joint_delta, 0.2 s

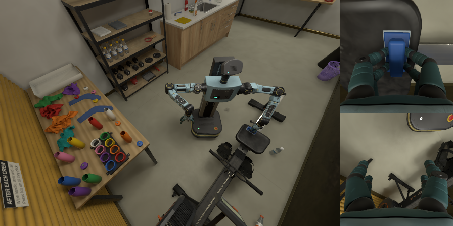R joints 57 94 -55 135 93 -90 -48, 328 -329 770, 0 0 -100, 0 100 0, 112, tips 19 -66 131, 19 66 131, -19 66 131, -19 -66 131. L joints 3 91 -53 106 76 -44 -22, 277 454 510, -3 -2 -100, -74 67 1, 23, tips 18 20 131, 19 -19 131, -19 -19 131, -19 20 131. Torso joints 490. Base. Camera 962 -418 1869, -55 -7 -83, -5 100 -5

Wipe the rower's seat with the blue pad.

R500499500499500499500500m500500500r500500500 L489512490535491510529485t500474489i500541471m500542471r500458472 B500500500
